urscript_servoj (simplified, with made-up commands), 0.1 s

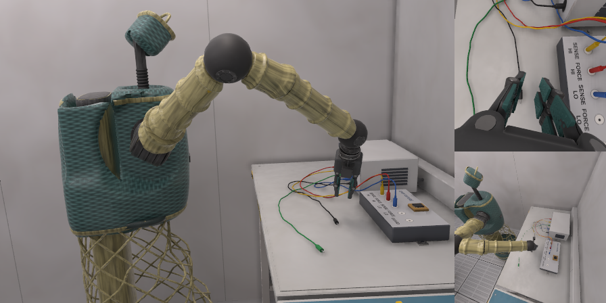R joints 149 50 11 109 -32 -45 125, 684 -365 966, 9 43 -90, 89 -44 -12, 30. Torso joints 597. Base. Camera 110 -1640 1441, 14 96 -24, 99 -16 -5
servoj([2.5998, 0.8761, 0.1963, 1.9042, -0.5652, -0.7795, 2.1781])
rq_move(188)
set_torso([0.597])
set_base([0.000, 0.000, 0.0000])

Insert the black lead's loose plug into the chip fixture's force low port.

servoj([2.5674, 0.7324, 0.1741, 1.9233, -0.6802, -0.7879, 2.1655])
set_base([0.000, 0.000, -0.0001])
